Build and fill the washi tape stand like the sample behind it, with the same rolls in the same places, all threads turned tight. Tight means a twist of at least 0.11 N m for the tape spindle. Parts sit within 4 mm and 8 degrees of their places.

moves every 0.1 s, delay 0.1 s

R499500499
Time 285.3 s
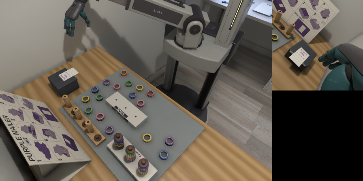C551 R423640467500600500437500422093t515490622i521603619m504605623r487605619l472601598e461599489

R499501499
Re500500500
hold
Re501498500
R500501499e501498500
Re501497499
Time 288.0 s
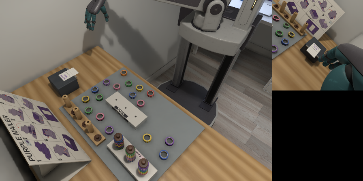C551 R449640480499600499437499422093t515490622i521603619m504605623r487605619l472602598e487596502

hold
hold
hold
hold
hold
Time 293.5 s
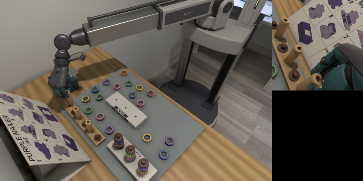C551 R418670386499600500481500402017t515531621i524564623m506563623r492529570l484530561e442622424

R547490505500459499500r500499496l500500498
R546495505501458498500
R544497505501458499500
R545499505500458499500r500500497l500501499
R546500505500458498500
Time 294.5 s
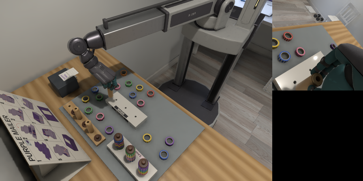C551 R467667392499600499593501463017t515531621i524564623m506563623r492528565l483531557e460617413

R508501500
hold
hold
R500505500
R501510500500500499500
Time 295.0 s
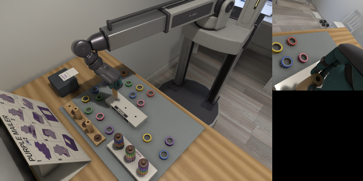C551 R470668392500600500595500469017t515531621i524564623m506563623r492528564l483531556e464618411

R501512500
R500511500
R500510500
R500508500
R499507499
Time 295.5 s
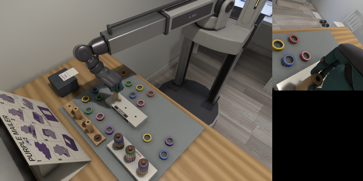C551 R471673392500600500595500469017t515531621i524564623m506563623r492528564l483531556e464623411

R498506497
hold
hold
hold
R500501500500508500500
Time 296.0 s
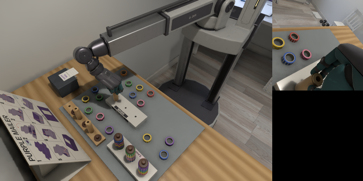C551 R470675392500600500595500469017t515531621i524564623m506563623r492528564l483531556e463625410

R500501500500519500500t502516494i498489497m500492497
R501501500500536500500t502515495i498490498m500493498
R501501500500550500500t502514496i498491498
R501501500500557500500t502513496i499492498m501494498
R500501500500559501500
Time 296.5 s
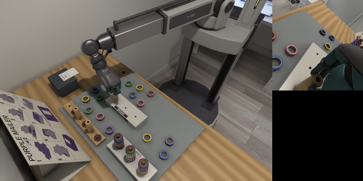C551 R471675392501600501563500423018t514530622i523563623m506562623r492528564l483531556e469625421

R500501500500559501500t503513496i499494499m500495498
R501501500500558501500
R501501500500558501500t504513496
R500501500500559501500
R500501500500559501500
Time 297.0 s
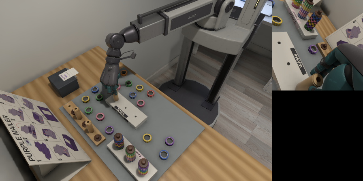C551 R471675392501600501464501407018t513530622i524563623m506563623r492528564l483531556e494624432

R501501500500558502500
R501501499501558502500
R500501499501558501500
R500500499501559501500
R500500499501559501500
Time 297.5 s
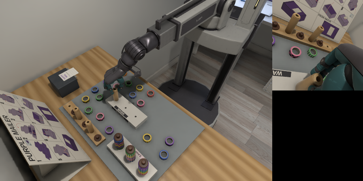C551 R471675392502600500401502484018t514531622i524564623m506563623r492528564l483531556e514624420

R500501499501559501500
R499500499501559501500
R499500499502559501500
R499501499502559500500
R499501500501559499500
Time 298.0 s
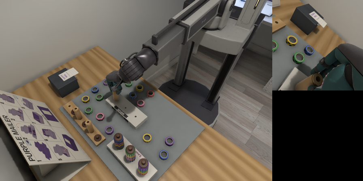C551 R471675392500600499437500578018t515531622i524564623m506563623r492528564l483531556e509625394

R499500500501555499500
R499500500501536499500
hold
R500500500
R500500500501500500500
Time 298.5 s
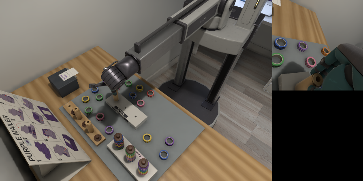C551 R471675392500600500495500600018t515530622i524563623m506563623r492528564l483531556e492625383

hold
Rt503508498i499494499m500497499
Rt502506498i499496499
R500500500500499500500t501502500i500499500m500499500
R499500500500497500500t499500500i500501500m500501500r500500501
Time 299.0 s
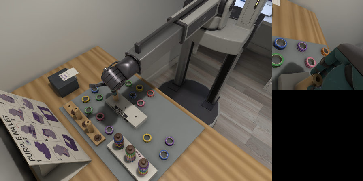C551 R471675392500600500495500600019t515530622i524563623m506563623r492528564l483531556e492625382

R499500500500491499500r500500501
R500501500500483499500t500500499i500501500m500501500r500500499
R500501501499466500500t500499500i500501500m500501500r500500499
R500500501499450500500t500497500i500503500m500503500
R500499501500442500500t500497500
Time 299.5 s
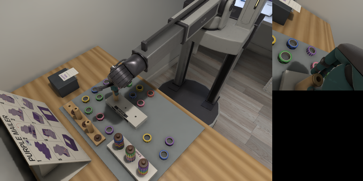C551 R471676392501600500459501591022t515528622i524565623m506565623r492528565l483531557e499625385

R499499500500440500500r500500501
R499500500499440500500t500501500i500502500m500502500r499501506l500500502
R499500501499440500500t500501500m500501500l500500509
R499500500498440500500i500500499l500500506
R499500500498440500500r500501504l500501506
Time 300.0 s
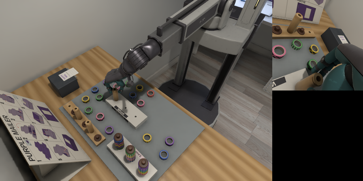C551 R471676392502600502400502508027t515526622i524569624m506568623r492529570l483531562e515625408

R499499500498441501500r500501503
R499499501498442500500r500501503
R498500501498442500500r500501503l500500502
R498500499498441499500r500501503l500500502
R498500499498440499500r500501503l500501502
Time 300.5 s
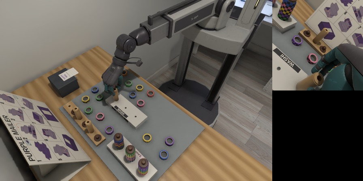C551 R471676392500600502444501417027t515526622i524568623m506568623r492531576l483531566e506624430

R498499499498440499500l500501505
R498499499499439499500
R499499499499439498500
R499499499500440498500
R499499499500440498500
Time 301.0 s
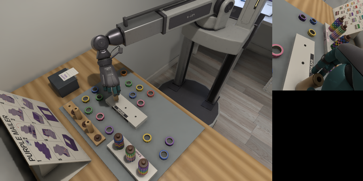C551 R471676392499600500546501411027t515526622i524568623m506568623r491532579l482532570e479625429

R499500499500439498500
R499500500500442498500
R500499499501462498500
R500499499501484499500
hold
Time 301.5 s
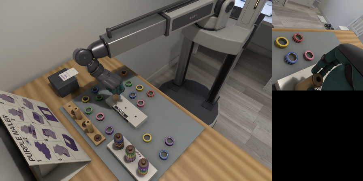C551 R471676392500600500598500479027t515527622i524568623m506568623r492532579l482532570e463625409

hold
R499500500500502499500t500501500i500501500m500498499
R499500500500504500500t500505500i500498500m500494499
R499500501500504500500i500494500m500495500
R500500501500504500500t500504500i500493500m500496500
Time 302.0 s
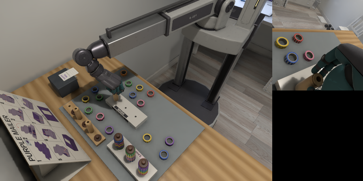C551 R470676392500600500597500476023t515529622i524567623m506565622r492532579l482532570e463625408

R500500500500505500500t500499500i500497500m500501500
R500500500500510500500t501503499i500501500m500499499
R499500501501528500500t502508498i499500500m500496499r500499497l500500499
R499500501501548500500t502511497i499498499r500499496l501499496
R500500501500558500500i499496499m500495498
